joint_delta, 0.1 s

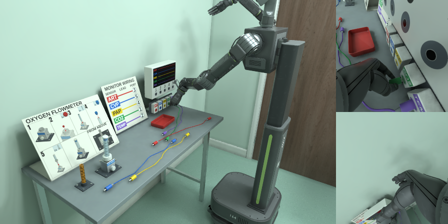R joints 119 67 -78 101 103 -66 107, 521 -225 711, 29 90 -34, 82 -41 -40, 81, tips 13 -10 103, 18 89 104, 3 90 105, -11 90 102, -24 88 86. L joints 40 9 -56 52 8 -67 157, 618 129 51, 56 -31 -77, 7 -90 42, 4, tips 11 -29 103, 13 -52 105, 5 -38 53, -8 -36 47, -19 -35 43. Torso joints 886. Base. Camera -407 1519 736, 55 -73 -40, -79 -61 1

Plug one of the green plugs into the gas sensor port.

R499499499498500501499500 L511487502471501513494496t506477490i505524489m500500500r500501500l501500500 B500500500
